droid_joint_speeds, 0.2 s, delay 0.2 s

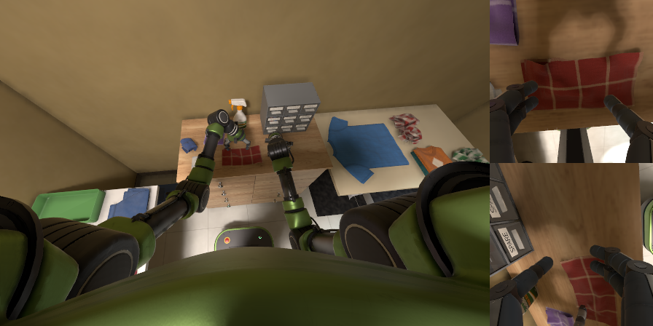R joints -9 -4 111 -20 -51 -157, 564 -187 267, 32 -5 -95, -93 15 -32, 50, tips 0 -34 146, 12 33 147, -12 33 147. L joints -16 25 74 41 -92 101, 591 -4 244, 1 -2 -100, -15 -99 2, 90, tips 0 54 145, 12 -53 147, -12 -53 147. Torso joints 728. Base. Camera 97 -6 1015, 45 -4 -89, -8 -100 0

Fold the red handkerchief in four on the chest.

[-0.09, -0.30, 0.21, -0.24, 0.16, 0.23, 0.61, 0.000, 0.000, 0.000, 0.000, 0.000, 0.000, 0.000, 0.000, 0.000, -0.06, 0.12, -0.34, -0.02, -0.16, -0.56, 0.29, 0.000, 0.000, 0.000, 0.000, 0.000, 0.000, 0.000, 0.000, 0.000, 0.000, 0.000, 0.000, 0.00]
